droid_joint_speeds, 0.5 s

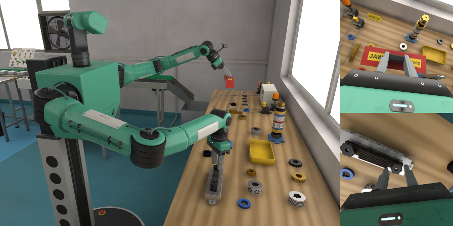R joints 79 15 -86 76 -101 88 -151, 654 -16 893, 0 0 -100, -54 84 0, 37. L joints 83 74 -62 95 71 -72 -154, 675 546 1166, 68 8 -73, 11 -99 0, 35. Torso joints 633. Base. Camera 680 -935 1467, -23 91 -35, 97 24 -1

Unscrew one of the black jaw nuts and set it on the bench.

[-0.08, 0.00, 0.12, 0.01, -0.10, 0.08, 1.90, 0.66, 0.00, 0.00, 0.00, 0.00, 0.00, 0.00, 0.00, 0.77, 0.000, 0.000, 0.000, 0.000]
